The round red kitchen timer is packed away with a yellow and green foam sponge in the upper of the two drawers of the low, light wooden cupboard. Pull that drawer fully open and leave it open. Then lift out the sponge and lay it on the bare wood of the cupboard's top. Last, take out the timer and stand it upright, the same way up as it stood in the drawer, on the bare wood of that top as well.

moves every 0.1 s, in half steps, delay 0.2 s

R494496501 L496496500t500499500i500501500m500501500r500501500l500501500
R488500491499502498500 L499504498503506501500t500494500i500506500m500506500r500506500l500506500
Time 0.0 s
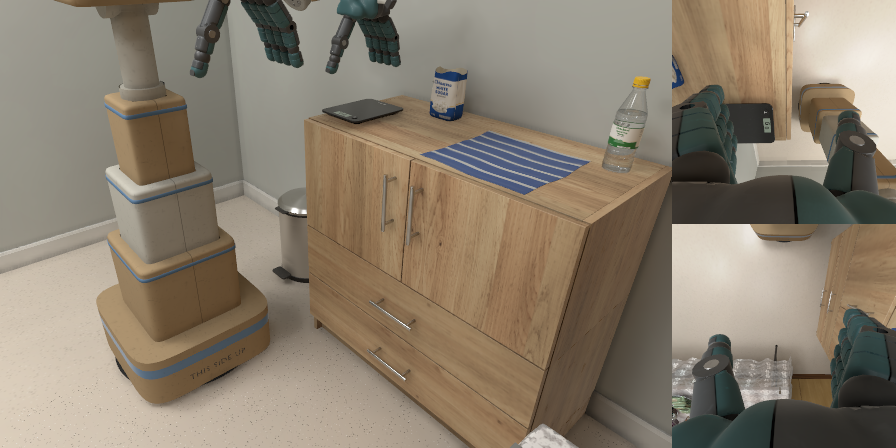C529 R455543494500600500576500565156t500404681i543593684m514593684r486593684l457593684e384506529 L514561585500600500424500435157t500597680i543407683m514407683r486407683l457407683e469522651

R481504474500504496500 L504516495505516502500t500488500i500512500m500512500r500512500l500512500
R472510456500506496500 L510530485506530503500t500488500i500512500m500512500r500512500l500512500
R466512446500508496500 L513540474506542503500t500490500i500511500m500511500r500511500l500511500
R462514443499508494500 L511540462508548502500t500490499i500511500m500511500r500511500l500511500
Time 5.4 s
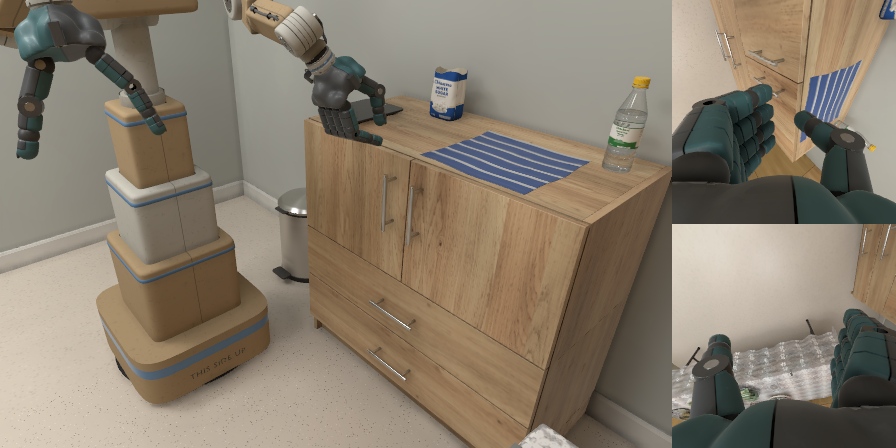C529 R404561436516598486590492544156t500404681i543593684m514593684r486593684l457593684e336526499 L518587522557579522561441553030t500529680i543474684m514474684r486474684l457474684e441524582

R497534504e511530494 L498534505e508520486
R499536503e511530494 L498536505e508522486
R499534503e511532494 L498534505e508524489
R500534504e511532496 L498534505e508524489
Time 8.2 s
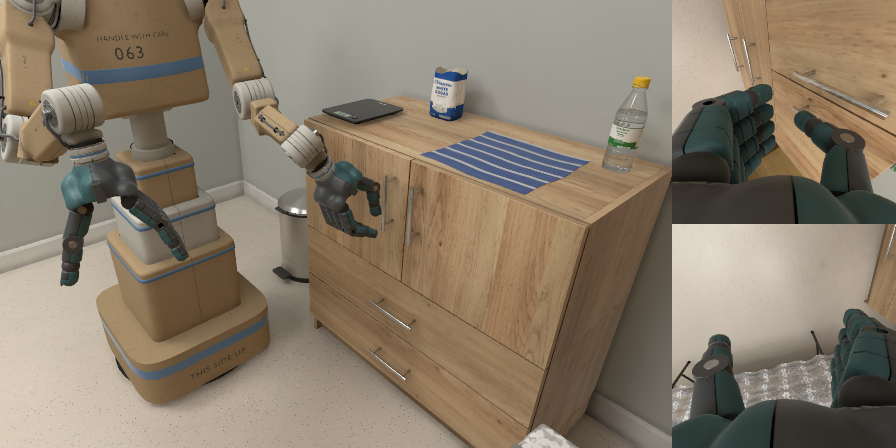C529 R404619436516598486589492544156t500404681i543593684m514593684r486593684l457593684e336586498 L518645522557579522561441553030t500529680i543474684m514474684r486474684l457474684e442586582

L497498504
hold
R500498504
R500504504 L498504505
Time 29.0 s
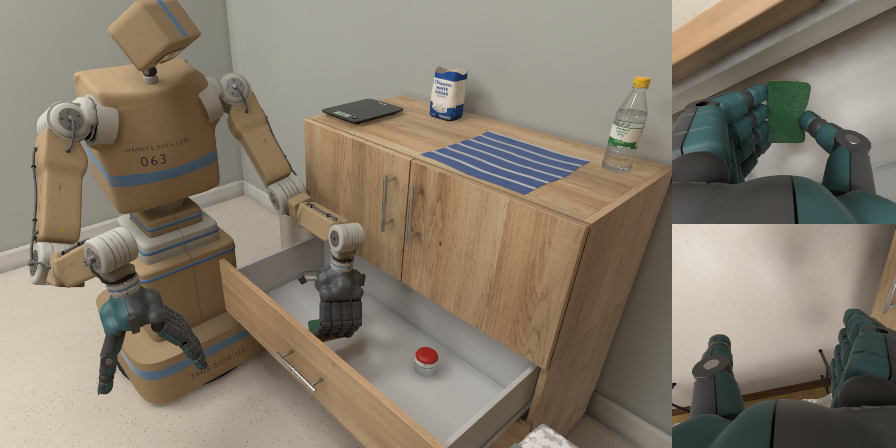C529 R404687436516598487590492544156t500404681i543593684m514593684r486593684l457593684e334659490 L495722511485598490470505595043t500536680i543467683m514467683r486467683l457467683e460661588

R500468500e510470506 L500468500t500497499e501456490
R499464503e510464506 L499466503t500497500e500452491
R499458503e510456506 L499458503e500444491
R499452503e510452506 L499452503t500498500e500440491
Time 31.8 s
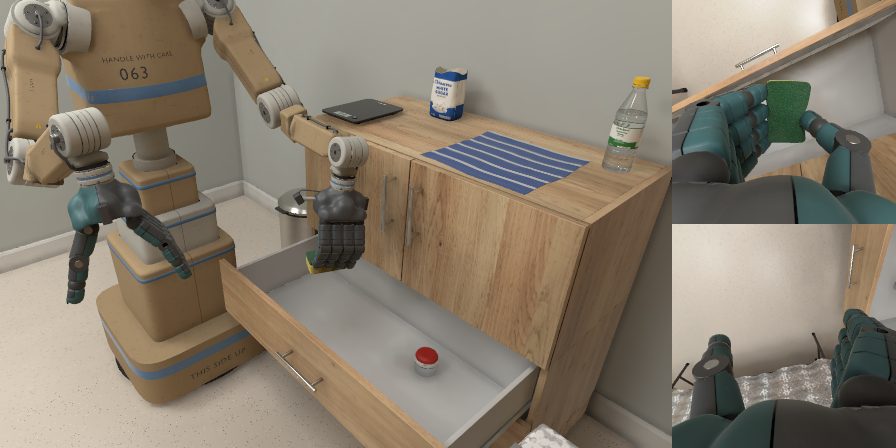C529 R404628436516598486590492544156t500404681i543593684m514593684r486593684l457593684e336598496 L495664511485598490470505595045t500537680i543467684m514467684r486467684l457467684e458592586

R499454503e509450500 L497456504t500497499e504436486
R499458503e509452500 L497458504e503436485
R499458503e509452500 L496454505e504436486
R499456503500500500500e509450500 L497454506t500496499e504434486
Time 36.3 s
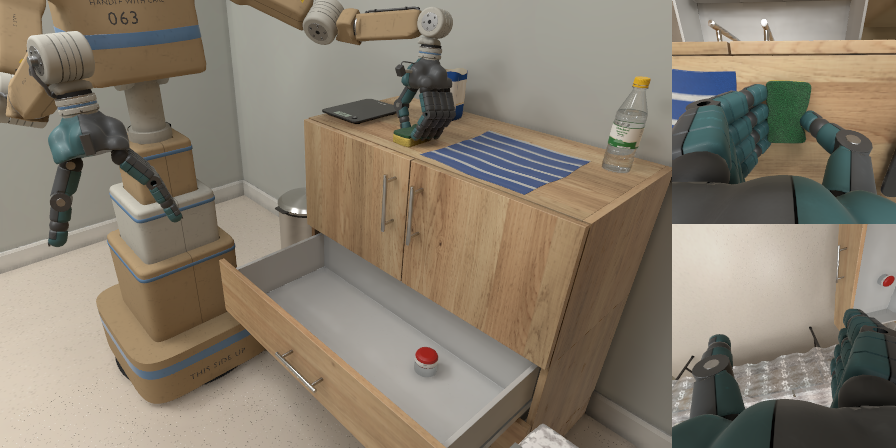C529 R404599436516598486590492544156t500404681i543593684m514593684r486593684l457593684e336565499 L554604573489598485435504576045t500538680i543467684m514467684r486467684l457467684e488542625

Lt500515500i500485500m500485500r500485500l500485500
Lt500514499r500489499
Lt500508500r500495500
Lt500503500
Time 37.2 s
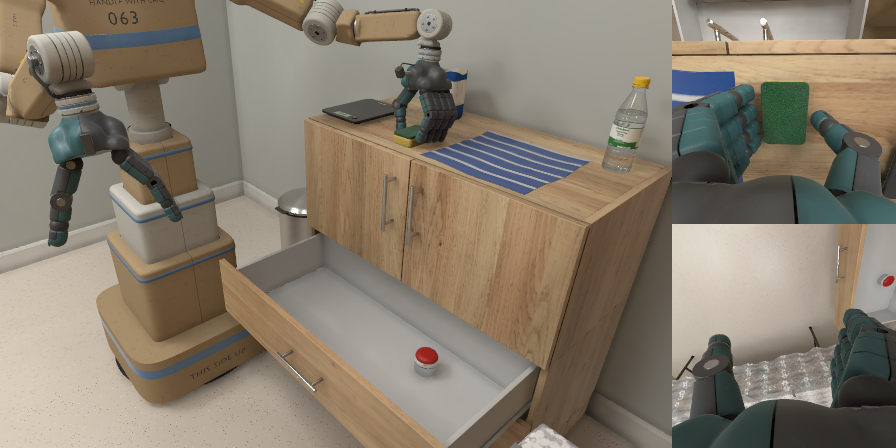C529 R404599436516598486590492544156t500404681i543593684m514593684r486593684l457593684e336565499 L554604574489598485435504576079t500554681i543449684m514449684r486449684l457449684e487542625

L496422502
L494438476503500494500
L487466443506502485500
L478496414507504480500
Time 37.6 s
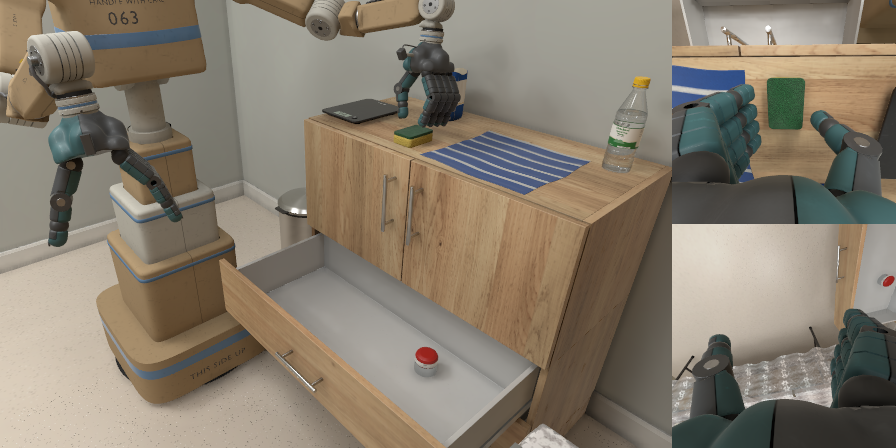C529 R404599436516598486590492544156t500404681i543593684m514593684r486593684l457593684e336565499 L554591574490598485435505576079t500554681i543449684m514449684r486449684l457449684e489538627

L474516402509504475500
L471522397510506472500
L470522398511506469500
L471524400510506467500
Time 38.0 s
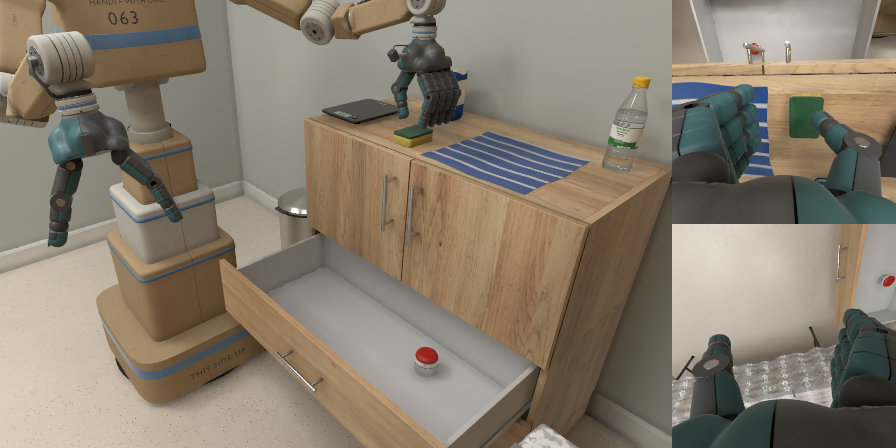C529 R404599436516598486590492544156t500404681i543593684m514593684r486593684l457593684e336565499 L551590557504600491437509577079t500554681i543449684m514449684r486449684l457449684e485542616

L473526401509506466500
L475530400508508464500
L476536402505512463500
L478542405504514461500
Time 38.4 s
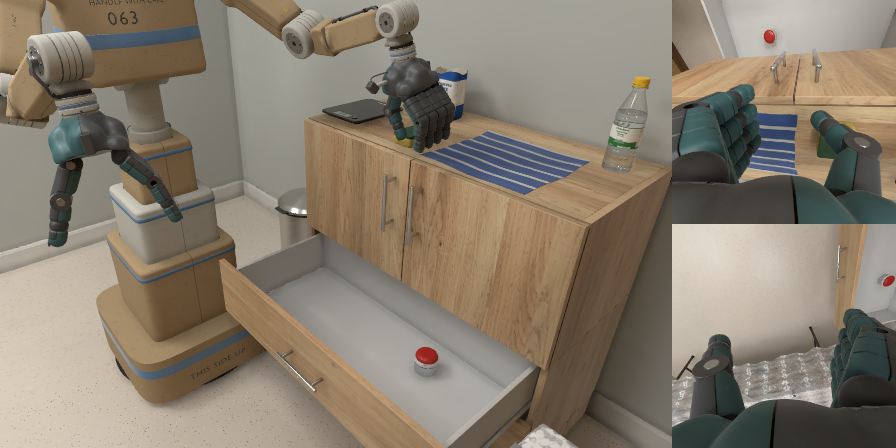C529 R404599436516598486590492544156t500404681i543593684m514593684r486593684l457593684e336565499 L547596535527596498443518580079t500554681i543449684m514449684r486449684l457449684e474548598

L479548411501516461500
R499496503 L478548421500516462500
L475542434500514466500
L477530453500510475500
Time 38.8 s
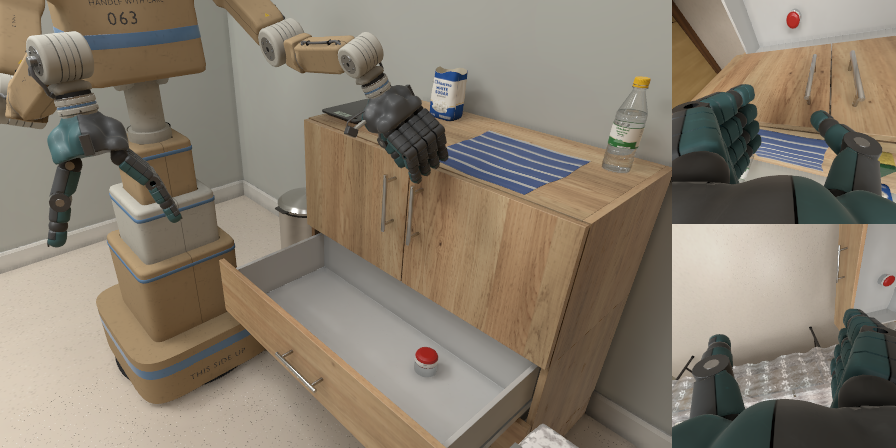C529 R404599436516598486590492544156t500404681i543593684m514593684r486593684l457593684e336565499 L543605513552585498457528586079t500554681i543449684m514449684r486449684l457449684e461550584

L480520472501508481500
L488508491
hold
hold
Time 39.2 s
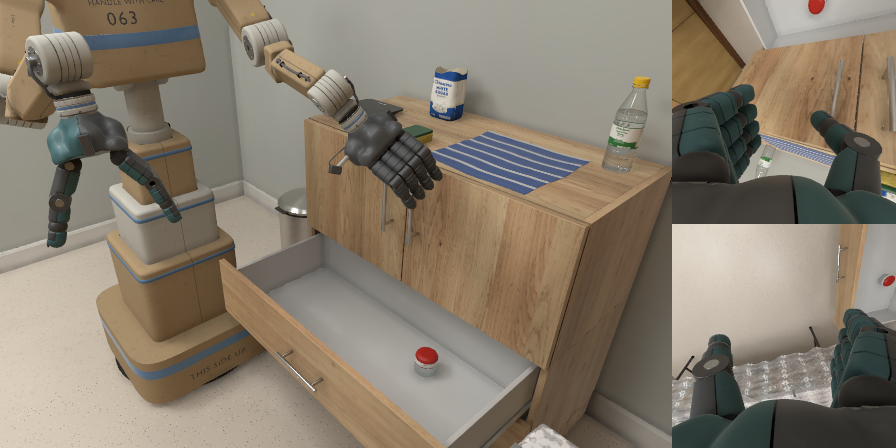C529 R404599436516598486590492544156t500404681i543593684m514593684r486593684l457593684e336565499 L540612500568573495470534589079t500554681i543449684m514449684r486449684l457449684e452548575

hold
hold
R499500503 L496498509
R499506503e511502496 L494504510e503488489
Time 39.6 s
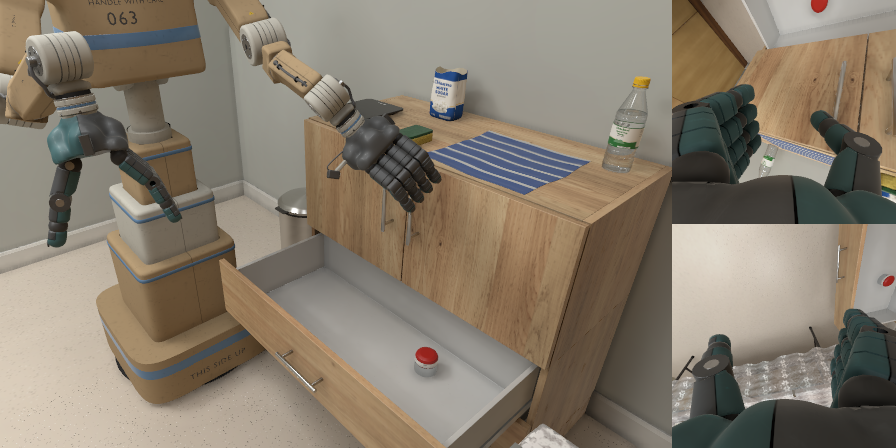C529 R404599436516598486590492544156t500404681i543593684m514593684r486593684l457593684e336565499 L539613500568573494471535589079t500554681i543449684m514449684r486449684l457449684e452548575

R499512503e511510496 L494508510e502504492
R500518504e511518494 L494520510e502512492
R500522504e511522494 L498522508e504514491
R499530503e509528495 L496528509e504520491
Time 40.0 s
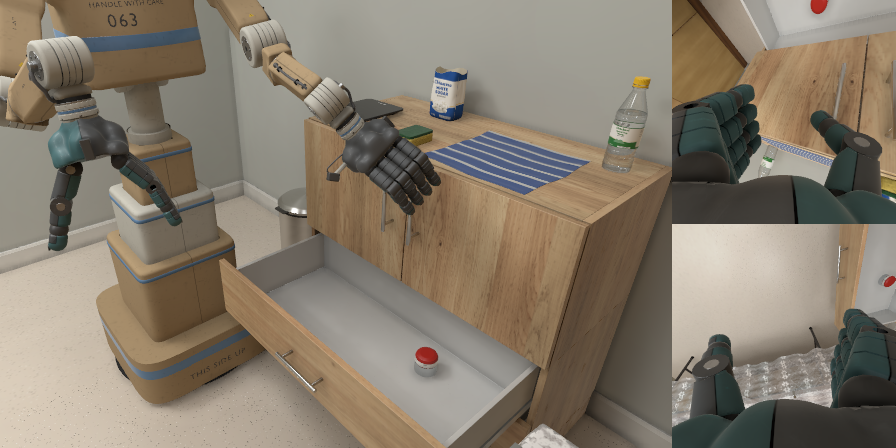C529 R404602436516598486590492544156t500404681i543593684m514593684r486593684l457593684e336567499 L539615500568573494471535589079t500554681i543449684m514449684r486449684l457449684e452550575

R499536503e509532495 L496532509e504526491
R499542503e510536497 L496540509e503526489
R499546503e510540497 L496546509e504522486
R499546503e510540497 L496544509e504522486
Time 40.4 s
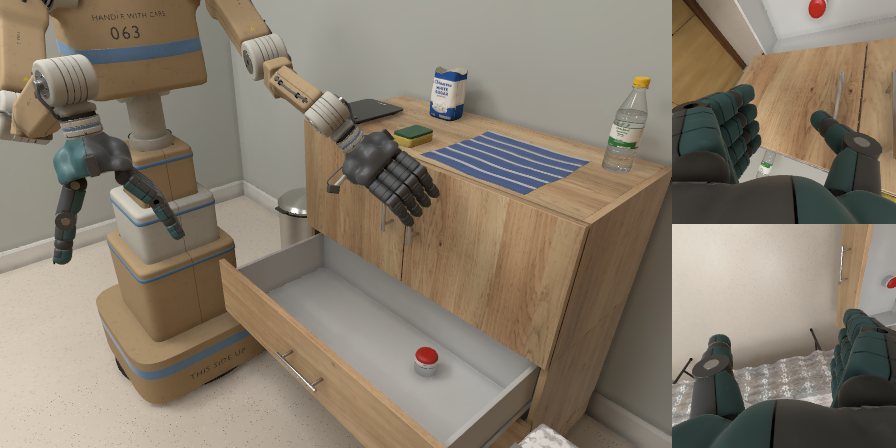C529 R404609436516598486589492544156t500404681i543593684m514593684r486593684l457593684e336575498 L539623500568573494471535589079t500554681i543449684m514449684r486449684l457449684e452559575

R500540504500500500500e510536497 L495536507e504528491
R500534504e511534494 L495532507e505530493
R499532503e511534494 L496534509e504530491
R499536503e509536495 L496536509e504530491
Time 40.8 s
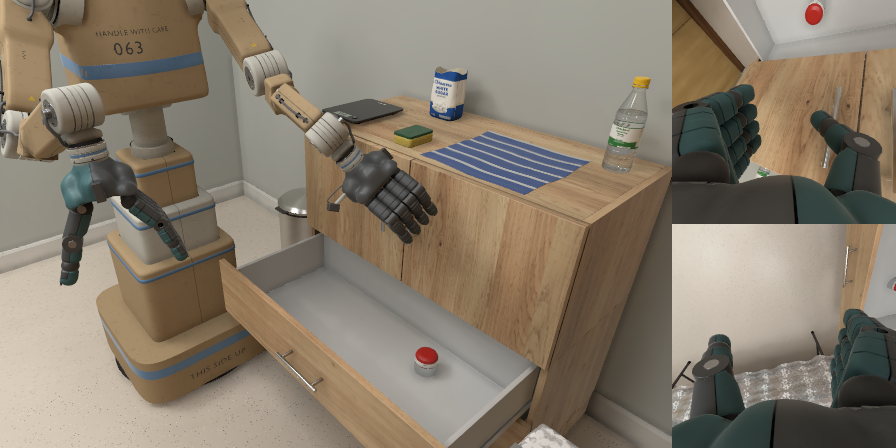C529 R404620436516598486590492544156t500404681i543593684m514593684r486593684l457593684e336585499 L539634500568573494471535589079t500554681i543449684m514449684r486449684l457449684e452569575

R499538503e509536495 L498536508e506530490
R499536503e509536495 L497534506e506530490
R499536503e509536495 L497534506e506532490
R499534503e510536493 L497534506e506532490
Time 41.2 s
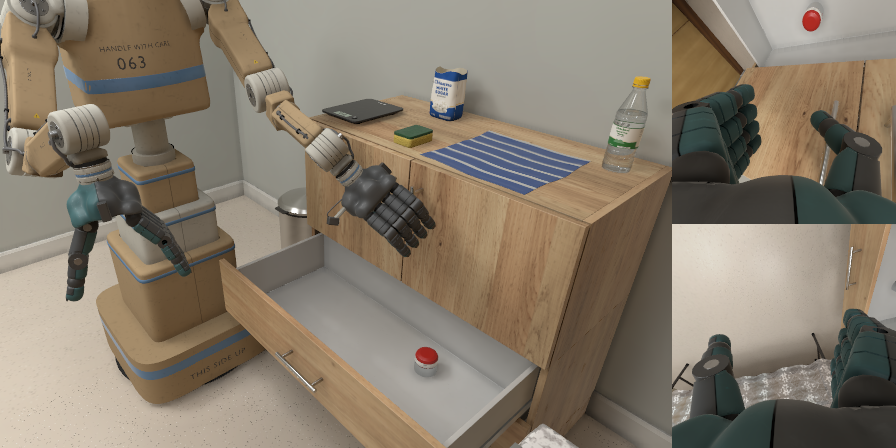C529 R404629436516598486589492544156t500404681i543593684m514593684r486593684l457593684e336594498 L539643500568573494471535589079t500554681i543449684m514449684r486449684l457449684e452580575

R499534503e510536493 L498534508e507534492
R499536503e509536495 L498536505e506532490
R499538503e509538495 L498536505e506530490
R499538503e509538495 L498536505e506532490
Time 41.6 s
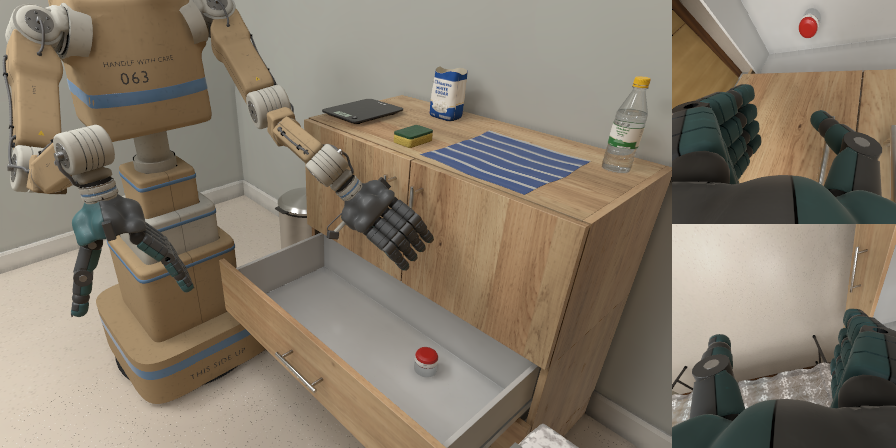C529 R404638436516598486589492544156t500404681i543593684m514593684r486593684l457593684e336604498 L539652500568573494471535589079t500554681i543449684m514449684r486449684l457449684e452591576

R499534503e510536493 L498534505e507534492
R499534503e510538493 L497536506e507536492
R499536503e510538493 L498534505e507536492
R500536504e510538493 L498534505e507536492
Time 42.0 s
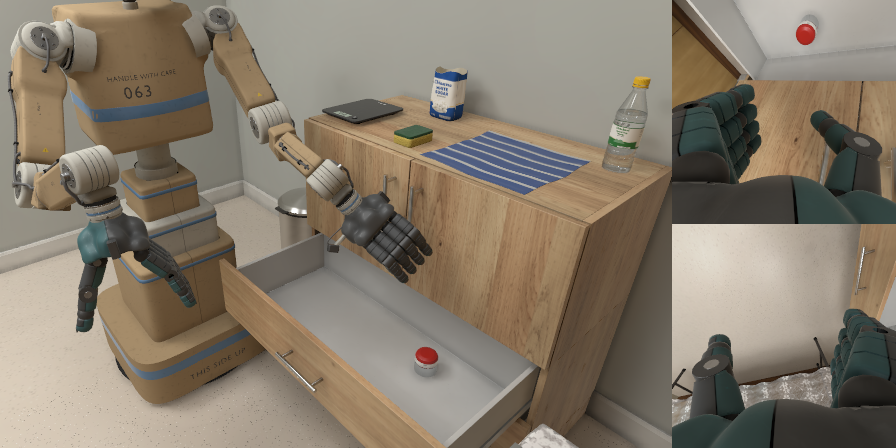C529 R404647436516598486590492544156t500404681i543593684m514593684r486593684l457593684e335613497 L539661500568573494471535589079t500554681i543449684m514449684r486449684l457449684e452602576

R500534504500500500500e510538493 L498534505e507536492
R499534503e510538493 L497534504e506536490
R499536503e510538493 L497534504e506536490
R501534502e510538493 L499534503e507536492
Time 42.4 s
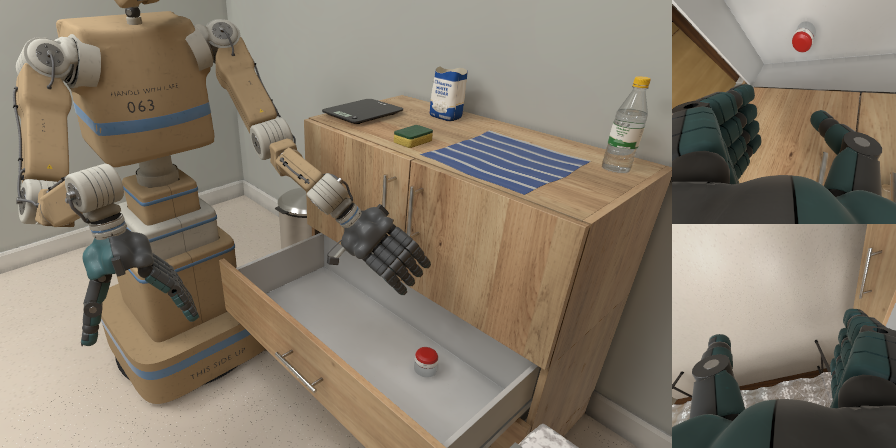C529 R404656436516598486590492544156t500404681i543593684m514593684r486593684l457593684e335623496 L539669500568573494471535589079t500554681i543449684m514449684r486449684l457449684e452613577

R501536502500500500500e508540493 L500538504e509536491
R498538501e507540492 L498538505e507538492
R498534501e507540492 L498534505e507538492
R499534503e508540493 L499534503500500500500e507538492
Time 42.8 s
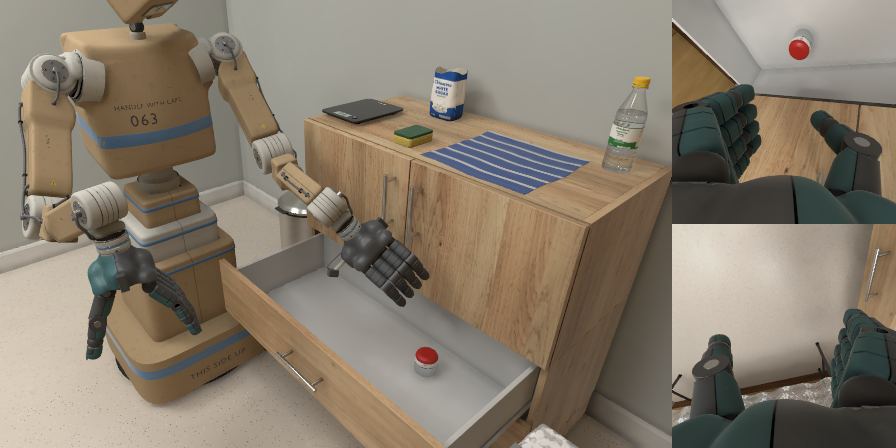C529 R404664436516598487590492544156t500404681i543593684m514593684r486593684l457593684e335632495 L539678500568573494471535589079t500554681i543449684m514449684r486449684l457449684e453625577

R500536504e508542493 L499538503e509538491
R499536503e507542492 L499536503e507542492
R501536502e507542492 L499536503e508544493
R501538502e507544492 L500540504e508544493
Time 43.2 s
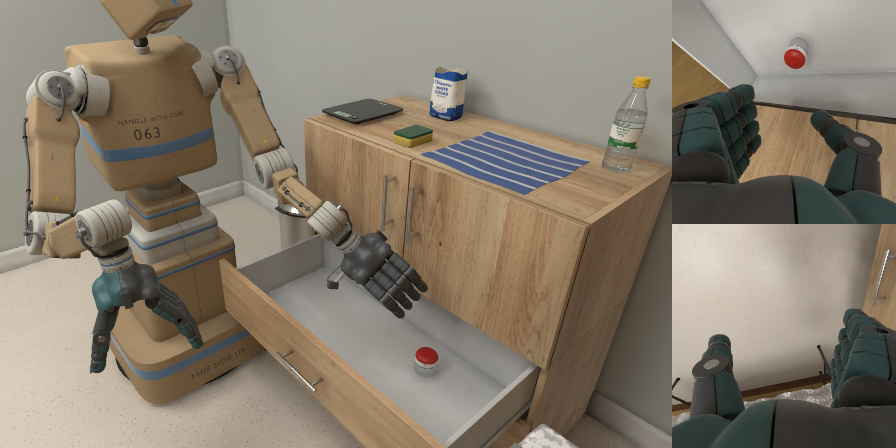C529 R403673436516598487590492544156t500404681i543593684m514593684r486593684l457593684e334642494 L539687500568573494471535589079t500554681i543449684m514449684r486449684l457449684e453636577

R498536501e507542492 L500538504e508544493
R498534501e507542492 L499534503e508542493
R499536503e507542492 L499536503e507542492
R499536503e507542492 L499534503e508544493
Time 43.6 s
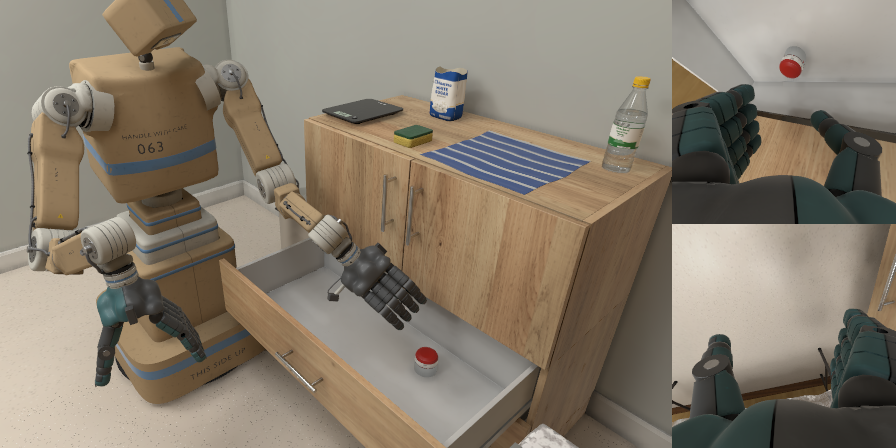C529 R403682436516598487590492544156t500404681i543593684m514593684r486593684l457593684e334652492 L539696500568573494471534589079t500554681i543449684m514449684r486449684l457449684e454648578

R501536502e507542492 L499534503e508544493
R501534502e507542492 L499534503e508544493
R499532503e506542490 L499534503e508544493
R498526501e505540488 L500526500e508544493
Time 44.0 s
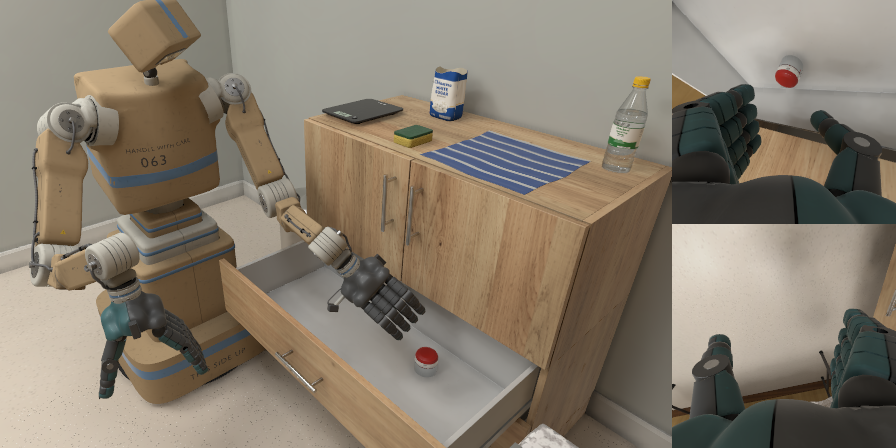C529 R404691436516598487590492544156t500404681i543593684m514593684r486593684l457593684e333662490 L539705500568573494471535589079t500554681i543449684m514449684r486449684l457449684e454660578

R501520502e506536485 L500520500e508540493
R501514502e507526492 L501514502e508528493
R500506500e507514496 L501506502e505512493
L500498500499500498500
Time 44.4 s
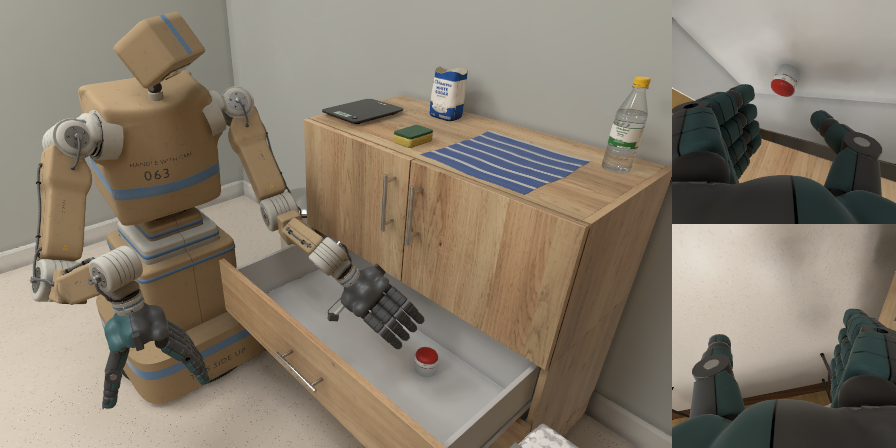C529 R404698436516598487590492544156t500404681i543593684m514593684r486593684l457593684e333671488 L539712500568573494471535589079t500554681i543449684m514449684r486449684l457449684e455671578

L498498501
hold
hold
hold
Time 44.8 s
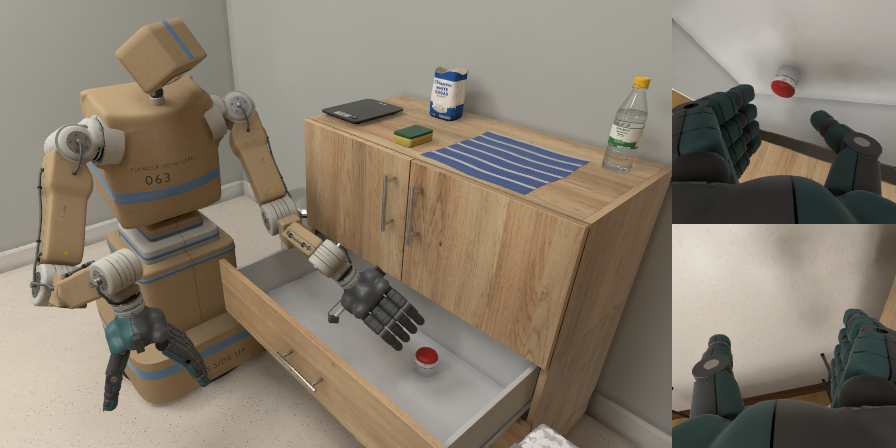C529 R404699436516598487590492544156t500404681i543593684m514593684r486593684l457593684e333672487 L539712500569572494471535589079t500554681i543449684m514449684r486449684l457449684e455673578

L501500502
L512510500501506497500
L525522500504512495500
L541540500505520493500
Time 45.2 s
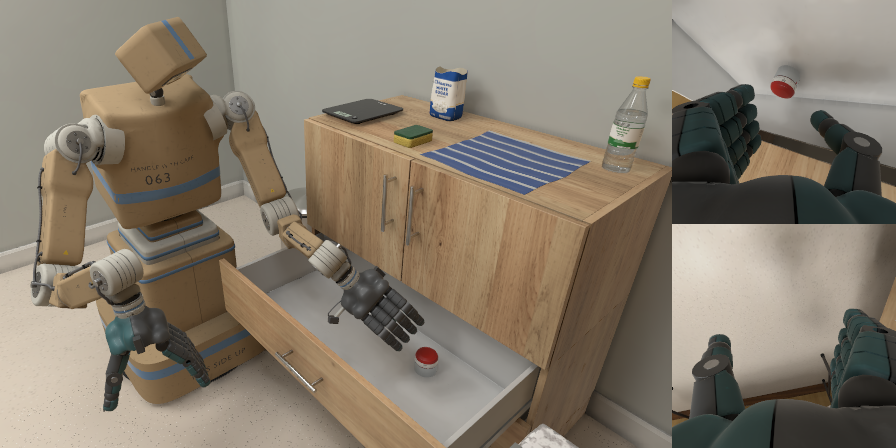C529 R404699436516598487590492544156t500404681i543593684m514593684r486593684l457593684e333672487 L539713500569572494471535589079t500554681i543449684m514449684r486449684l457449684e455673578

L553550496506526490500
L554554498507526487500
L547546499507526487500
L533540502504520491500
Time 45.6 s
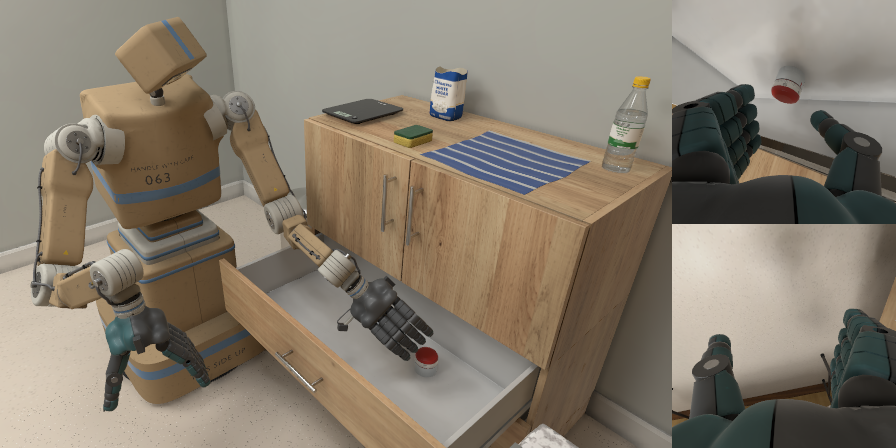C529 R404699436516598487590492544156t500404681i543593684m514593684r486593684l457593684e333672487 L548722499571569488485532594079t500554681i543449684m514449684r486449684l457449684e458673579

L519536501500512496500
L512532500
L510528501
L505524502500500500500
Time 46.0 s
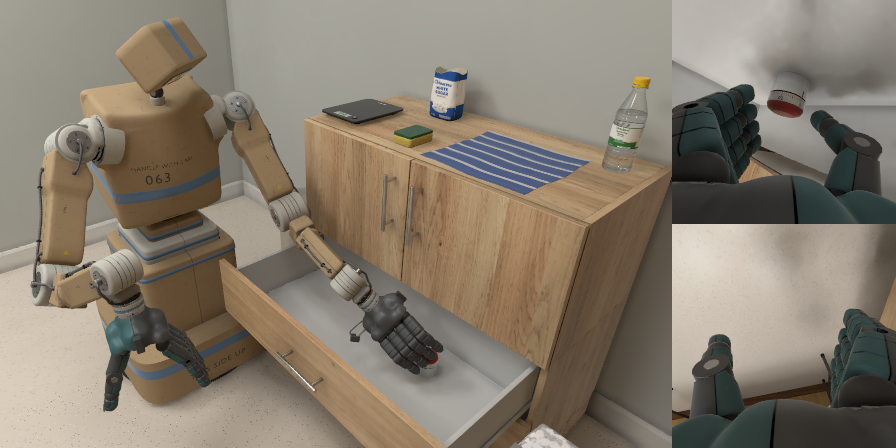C529 R404699436516598487590492544156t500404681i543593684m514593684r486593684l457593684e333672487 L556732498574564480501529596079t500554681i543449684m514449684r486449684l457449684e462670579

L503522505
L500510504
L497498506
hold
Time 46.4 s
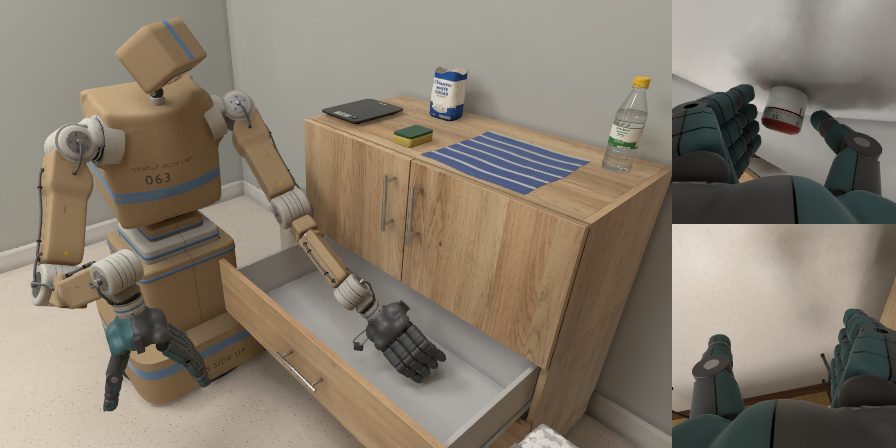C529 R404699436516598487590492544156t500404681i543593684m514593684r486593684l457593684e333672487 L558739497574564480501529596079t500554681i543449684m514449684r486449684l457449684e464665574

L495494507t500497500i500503500m500503500r500503500l500503500
Lt500492500i500508500m500508500r500508500l500508500
Lt500488500i500512500m500512500r500512500l500512500
Lt500488500i500512500m500512500r500512500l500512500
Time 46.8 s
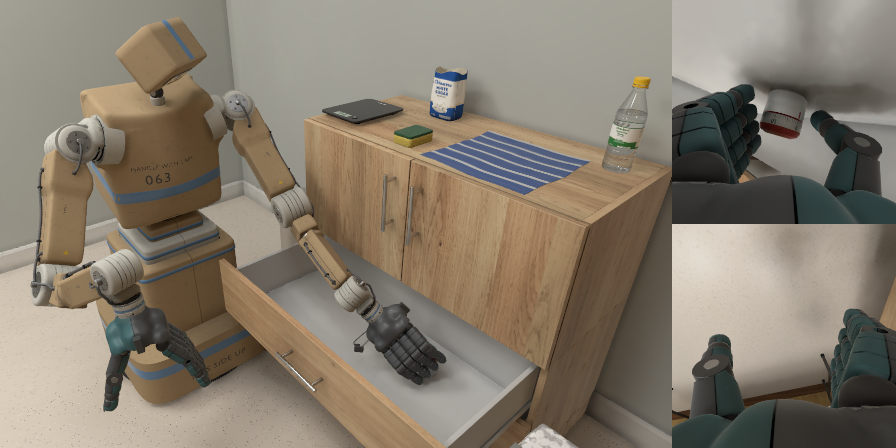C529 R404699436516598487590492544156t500404681i543593684m514593684r486593684l457593684e333672487 L559739497574564480501529596079t500554681i543449684m514449684r486449684l457449684e464663573

Lt500488500i500512500m500512500r500512500l500512500
Lt500500499i500506499m500506499r500498499l500506499
Li500507499m500507499l500507499
Lt500493499i500504499m500504499r500503499l500504499
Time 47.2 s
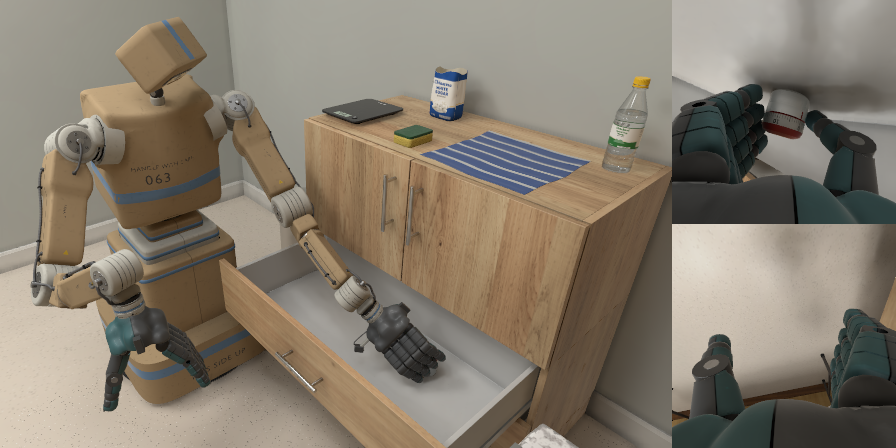C529 R404699436516598487590492544156t500404681i543593684m514593684r486593684l457593684e333672487 L559739497574564480501529596058t500546681i543462684m514462684r486462684l457462684e464663573

Lt500485498i500506499m500506499r500505499l500506499
Lt500479496i500508498m500508498r500507498l500508498
L495492507
L497480506r500508498
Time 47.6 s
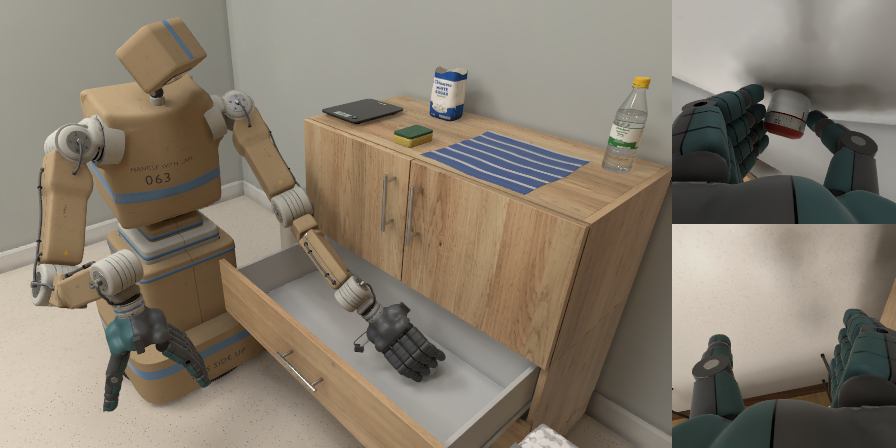C529 R404699436516598487590492544156t500404681i543593684m514593684r486593684l457593684e333672487 L559739497574564480501528596058t500546680i543462684m514462684r486462684l457462684e465663573

L496466505t500482496
R499494503497500499500 L499452503
L499446503
R499496503500500500500 L499432503
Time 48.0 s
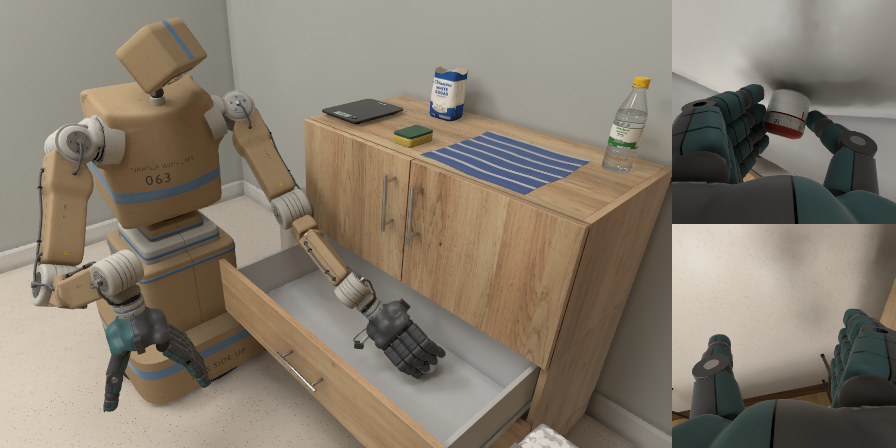C529 R404699436516598487590492544156t500404681i543593684m514593684r486593684l457593684e333672487 L558736497574565480501529596057t500545680i543463684m514463684r486463684l457463684e464666576

L496422500
L476420502500498500500
L453426501502496499500
L436436500502494499500
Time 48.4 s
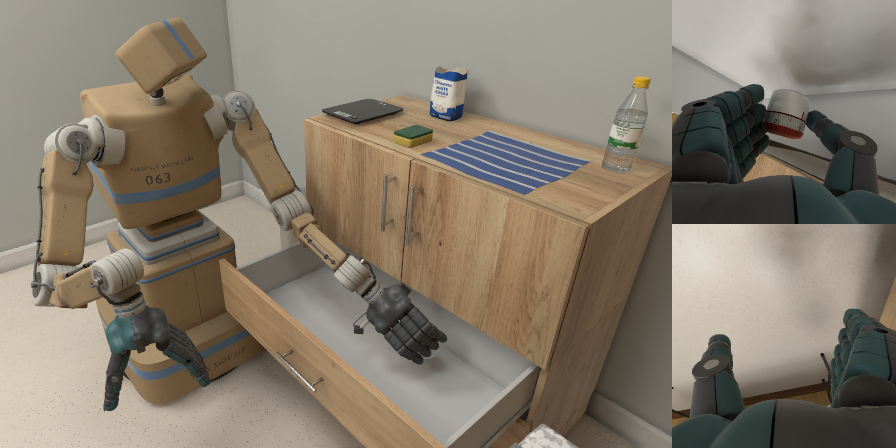C529 R404699436516598486590492544156t500404681i543593684m514593684r486593684l457593684e332672487 L557721498574565480501529596057t500545680i543463684m514463684r486463684l457463684e463670581

L434444500502494499500
L444458501502494499500
L462472500
L482484501
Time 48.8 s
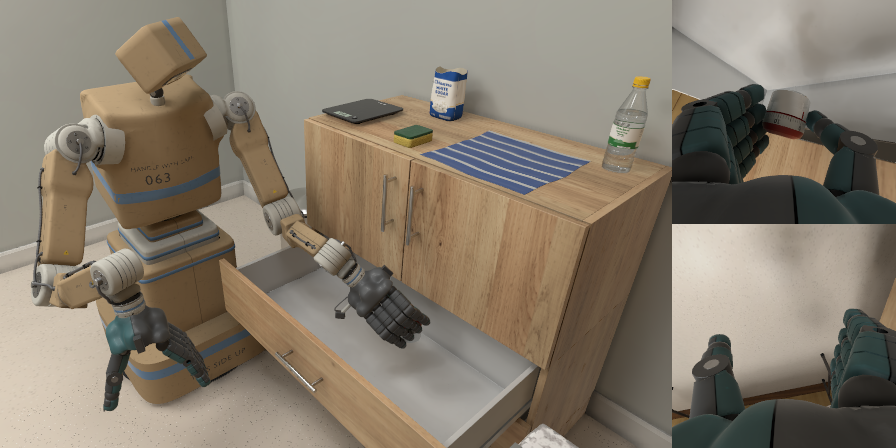C529 R404699436516598486590492544156t500404681i543593684m514593684r486593684l457593684e333672487 L544708498574565483498528596057t500545680i543463684m514463684r486463684l457463684e456676582

hold
hold
hold
hold
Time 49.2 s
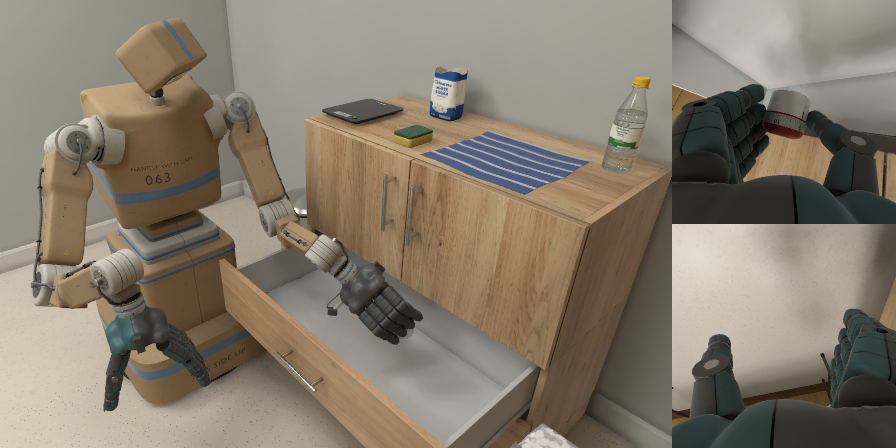C529 R404699436516598486589492544156t500404681i543593684m514593684r486593684l457593684e333672487 L540706498574565484497527596057t500545680i543463684m514463684r486463684l457463684e453677581

R498490501 L498488501
R500480500e508484502 L498478501e502476492
R501468502499500498500e510472506 L500468500499500498500e502462495
R501460502e512462509 L501458502e502450495
R499458503e512458509 L497458504e502444495
